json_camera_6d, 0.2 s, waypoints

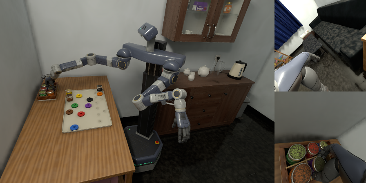R -771 -30 1405, -8 86 50, -85 -32 41, 44, tips 15 15 124, 24 74 125, 6 75 126, -10 43 56, -22 42 51. L 238 251 943, -9 86 51, -17 -52 84, 96, tips 15 12 123, 21 -106 124, 4 -106 125, -13 -107 122, -28 -104 102. Base. Camera 817, 9 -86 -50
{"right": {"position": [-0.771, -0.030, 1.405], "rotation": [-0.517, 0.396, -0.759, -0.852, -0.324, 0.411], "gripper": 0.044, "thumb": [0.015, 0.015, 0.124], "index": [0.024, 0.074, 0.125], "middle": [0.006, 0.075, 0.126], "ring": [-0.010, 0.043, 0.056], "little": [-0.022, 0.042, 0.051]}, "left": {"position": [0.238, 0.251, 0.943], "rotation": [-0.980, 0.012, -0.197, -0.175, -0.516, 0.839], "gripper": 0.096, "thumb": [0.015, 0.012, 0.123], "index": [0.021, -0.106, 0.124], "middle": [0.004, -0.106, 0.125], "ring": [-0.013, -0.107, 0.122], "little": [-0.028, -0.104, 0.102]}, "base": [0.000, 0.000, 0.000]}

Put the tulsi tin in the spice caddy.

{"right": {"position": [-0.771, -0.032, 1.404], "rotation": [-0.516, 0.396, -0.759, -0.852, -0.324, 0.411], "gripper": 0.048, "thumb": [0.015, 0.014, 0.124], "index": [0.024, 0.077, 0.125], "middle": [0.006, 0.078, 0.126], "ring": [-0.010, 0.043, 0.055], "little": [-0.021, 0.042, 0.051]}, "left": {"position": [0.238, 0.251, 0.943], "rotation": [-0.980, 0.011, -0.198, -0.175, -0.516, 0.838], "gripper": 0.096, "thumb": [0.015, 0.012, 0.123], "index": [0.021, -0.106, 0.124], "middle": [0.004, -0.106, 0.125], "ring": [-0.013, -0.107, 0.122], "little": [-0.028, -0.104, 0.102]}, "base": [0.000, 0.000, 0.000]}
